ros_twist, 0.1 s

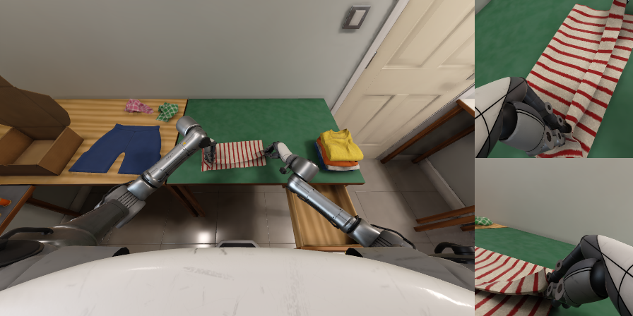R 596 -145 834, 31 51 -80, 90 11 42, 0, tips 19 51 134, 27 58 137, 6 45 131, -11 51 132. L 565 139 827, -39 5 -92, -82 42 38, 0, tips 18 -45 135, 27 -56 136, 8 -51 135, -11 -51 131. Base. Head 0 56. Camera 126 0 1498, 56 0 -83, 0 -100 0

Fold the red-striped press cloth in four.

right_twist: {linear: {x: 0.000, y: 0.000, z: 0.000}, angular: {x: 0.00, y: 0.00, z: 0.00}}
right_gripper: {position: 0.000}
right_thumb: {thumb_x: -0.030, thumb_y: -0.221, thumb_z: 0.065}
right_index: {index_x: 0.026, index_y: 0.147, index_z: 0.030}
right_middle: {middle_x: 0.005, middle_y: 0.099, middle_z: 0.016}
right_ring: {ring_x: 0.000, ring_y: 0.076, ring_z: 0.005}
left_twist: {linear: {x: 0.000, y: 0.000, z: 0.000}, angular: {x: 0.00, y: 0.00, z: 0.00}}
left_gripper: {position: 0.000}
left_thumb: {thumb_x: -0.030, thumb_y: 0.214, thumb_z: 0.069}
left_index: {index_x: 0.025, index_y: -0.157, index_z: 0.036}
left_middle: {middle_x: 0.004, middle_y: -0.123, middle_z: 0.024}
left_ring: {ring_x: 0.000, ring_y: -0.076, ring_z: 0.005}
cmd_vel: {linear: {x: 0.000, y: 0.000}, angular: {z: 0.00}}
head: {pan: 0.00, tilt: 0.00}
